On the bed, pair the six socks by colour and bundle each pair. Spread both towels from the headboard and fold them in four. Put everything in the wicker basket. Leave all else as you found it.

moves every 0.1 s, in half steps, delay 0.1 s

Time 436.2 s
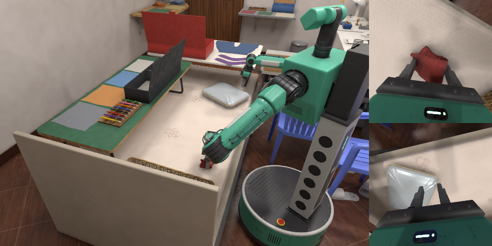C536 R614736711487599505464500407036e710682681 L536790546493600505488504401071e536688463

L502502500498500502497
hold
L500500498500500500497
hold
L500502496498500500497
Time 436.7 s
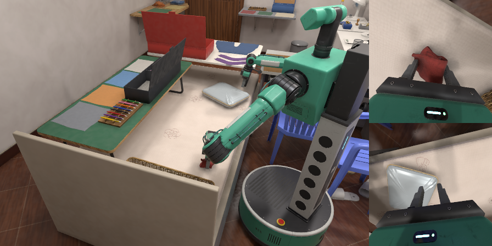C536 R614736711487599505464500407036e710682681 L536790546493600504488504401065e536689463

hold
L502502498498500500497
hold
L500500498500500500497
hold
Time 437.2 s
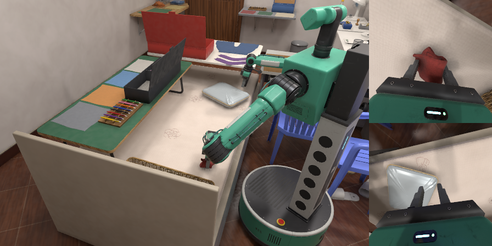C536 R614736711487599505464500407036e710682681 L536790546493600504488503401058e536689463

L500502498498500500497
hold
L502502498500500500497
hold
L500500496498500500497
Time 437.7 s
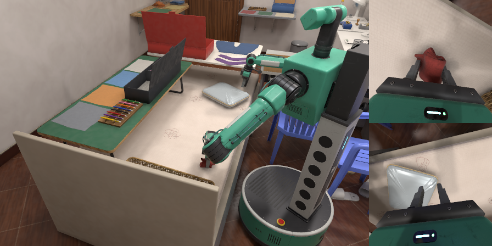C536 R614736711487599505464500407036e710682681 L536790546493600505488504401053e536689463

hold
L500502498498500500497
hold
L502502498500500500497
hold
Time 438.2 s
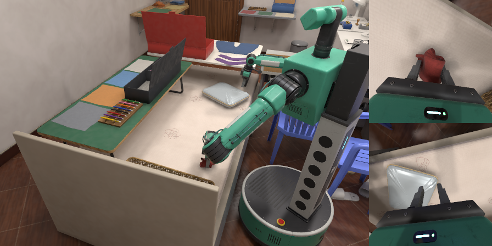C536 R614736711487599505464500407036e710682681 L536790546493600504488503401046e536689463

L500500498500500500497
hold
L502502498498500500497
L502502498
L500502498498500500497
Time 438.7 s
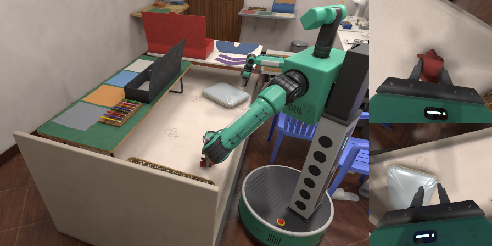C536 R614736711487599505464500407036e710682681 L536789546493600504488503401042e536689463

hold
L502502496500500500497
hold
L500502496498500502497
hold
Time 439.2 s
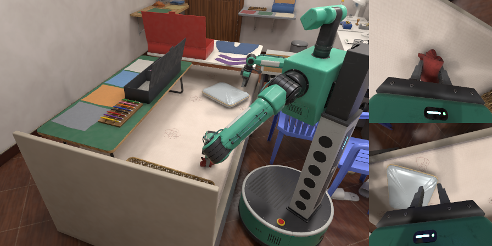C536 R614736711487599505464500407036e710682681 L536789546493600504488504401036e536688463

L502502498500500500497
hold
L500502498500500500497
hold
L500500498498500500497
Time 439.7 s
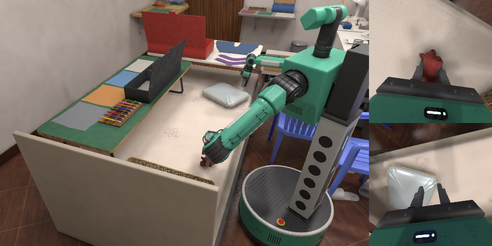C536 R614736711487599505464500407036e710682681 L536789546493600505488504401033e536688463

hold
L500502498500500500497
hold
L500502496500500500497
hold
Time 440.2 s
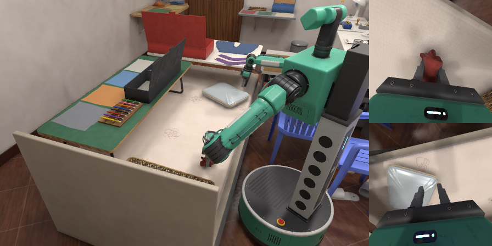C536 R614736711487599505464500407036e710682681 L536789546493600505488504401030e536688463

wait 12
L500502498
hold
L500500498500500500500
L500502498
hold
hold
hold
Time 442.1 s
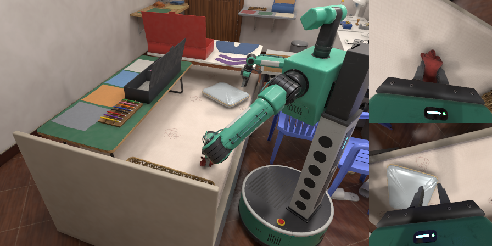C536 R614736711487599505464500407036e710682681 L536789546493600505488504401028e536688462

hold
hold
L500500498
hold
L500502500
L500502500500500500497
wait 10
L500502498502500500500
hold
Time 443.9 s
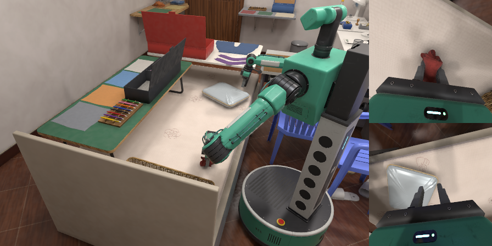C536 R614736711487599505464500407036e710682681 L536789546494600505488505401027e536688463

hold
hold
L500482498498504502500
L500458496498508502500
L500432494496514500497
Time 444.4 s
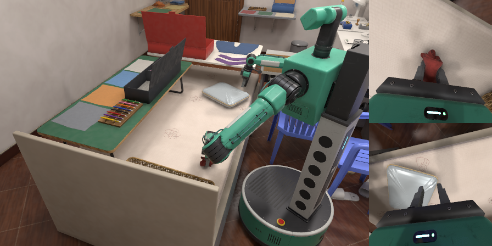C536 R614736711487599505464500407036e710682681 L536788546493600506487505401027e535687462

L497416490496518500500
L495416484498524500497
L492424476498532500500
L488428467500536500500
L483430459500536500500
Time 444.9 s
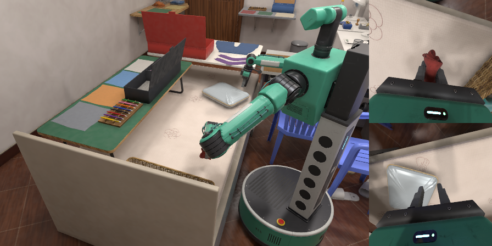C536 R614736711487599505464500407036e710682681 L534769542494600505469503405024e532674456

L480436451500536500500
L480444447500538500497
L480454445500538500500
L478466445500538500500
L480480445500538500500
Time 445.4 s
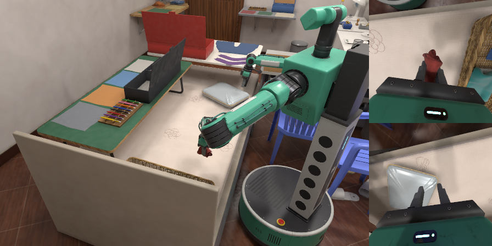C536 R614736711487599505464500407036e710682681 L529754530496600507439503421022e532652446

L480492447500538500500
L482496449500538500500
L480498449500538502500
L480498447500536502500
L482498447500536500500
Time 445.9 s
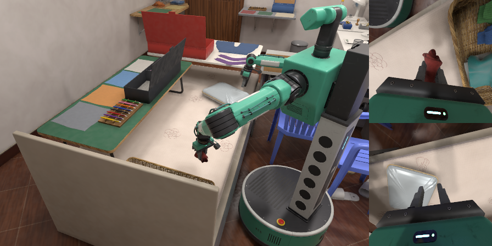C536 R614736711487599505464500407036e710682681 L524751517498600508416503446022e535637441

L482498449500538500500
L480498449500538502500
L482498449500538502500
L482498449500538500497
L482498449500538500500
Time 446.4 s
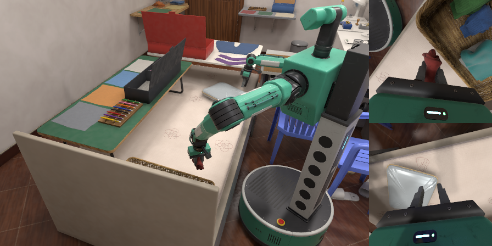C536 R614736711487599505464500407036e710682681 L519751503501600508403503476022e538627439

L482500449500538500500
L482508449500538500500
L480522447500538500500
L482542447500538500500
L485560453500536502500
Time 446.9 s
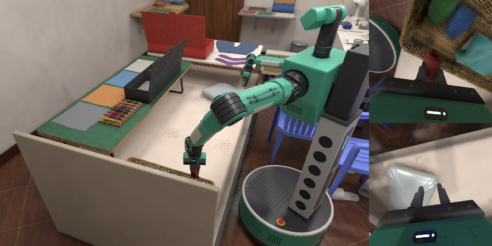C536 R614736711487599505464500407036e710682681 L514753490504600508401504510021e539623439

L490570467500530502500
L493574482500522502500
L497582492
L500586496498504500500
L502576498
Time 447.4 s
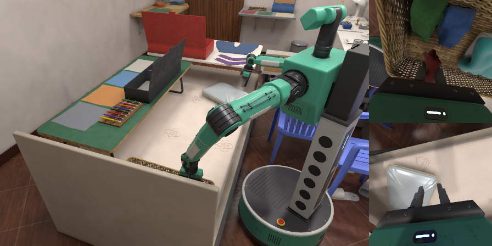C536 R614736711487599505464500407036e710682681 L511772482506600507405503532021e536637441

L502556500
L502528498
L502508500
hold
L502498500
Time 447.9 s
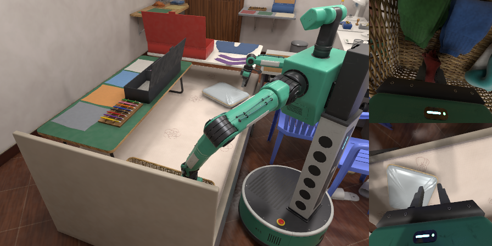C536 R614736711487599505464500407036e710682681 L511785482506600506406503533021e535649442

hold
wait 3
L500498500500500500540
L500496500500500500540
L500494502500500500540
L500492500500500500533
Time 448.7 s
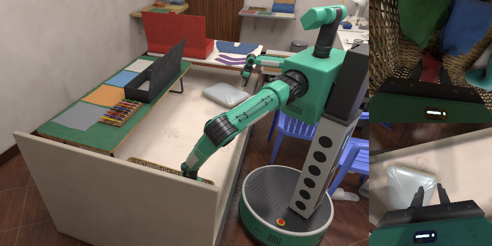C536 R614736711487599505464500407036e710682681 L511785482506600506406504533052e535649442

L500480500
L502466500
L500444500
L500428500
L500414502
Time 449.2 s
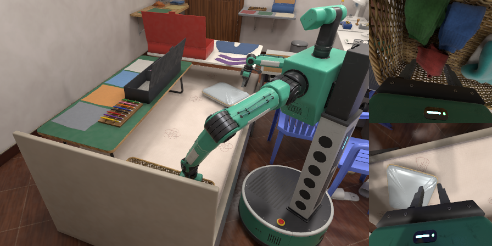C536 R614736711487599505464500407036e710682681 L510776482506600506405504532075e535643441

L502406506
L503402510500498502500e521424486
L503404512500494504500
L503418518500492506500
L505436520498492506500
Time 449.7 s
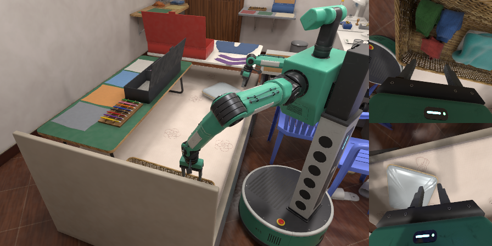C536 R614736711487599505464500407036e710682681 L510752484503600506405501530075e539623439

L505462514
L502484506
hold
hold
R502498500500500500540 L505486516500494500505
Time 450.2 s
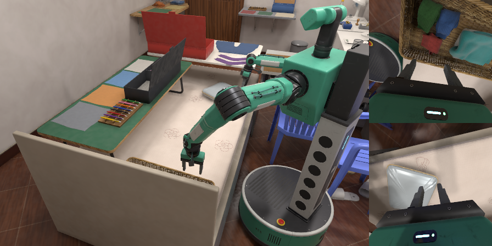C536 R614736711487599505464500407036e710682681 L511746487501600506404499527075e542616438

R502498500500500500540 L510470533498490500500
R502498500500500500532 L518452557498486500500
L523442573498482500500
L528444582498478500500
L532454584498474498500
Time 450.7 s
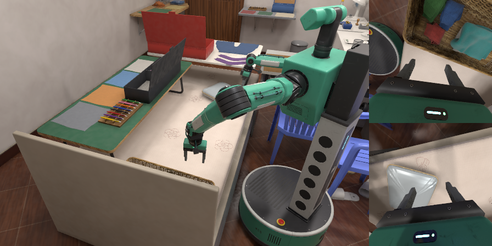C536 R614736711487599505464500407080e710682681 L514736500500600504401500516080e542615438

L534464584500472498500
L536468584502468500500
L538470587502466500500
L541472589502466500500
L543474589502468500500
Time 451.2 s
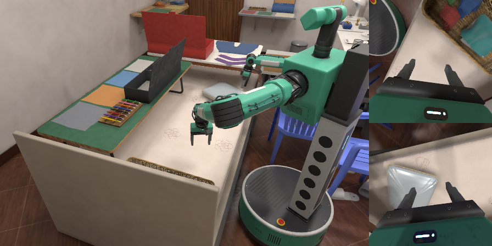C536 R614736711487599505464500407080e710682681 L523727522500600504401500488080e538626439

L545476589502468500500
L547480591502466500500
L549484593502466502500
L551486593502466502500
L551488591502468500500e473616592
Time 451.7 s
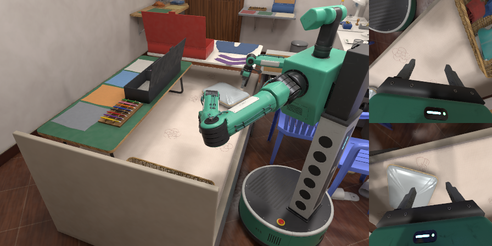C536 R614736711487599505464500407080e710682681 L534722546497600505409500459080e530654449

L544492575502474500500
L532496556502480500500
R502498498 L520498529
L509498509500496500500
hold
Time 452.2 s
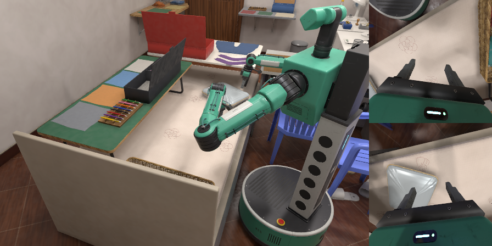C536 R614736711487599505464500407080e710682681 L542721561496600506418500443080e526674467

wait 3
L502500498
hold
L502500498
hold
hold
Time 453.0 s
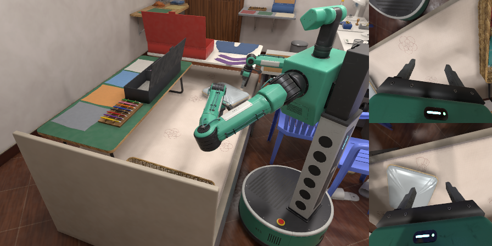C536 R614736711487599505464500407080e710682681 L543721561496600505418500443080e526675467

hold
hold
hold
hold
hold
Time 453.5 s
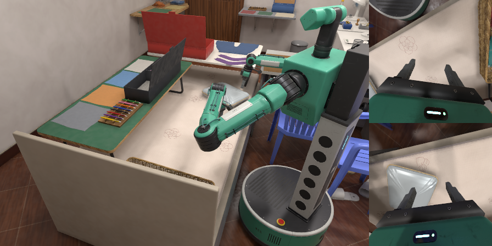C536 R614736711487599505464500407080e710682681 L543721561496600505418500443080e526675467

done
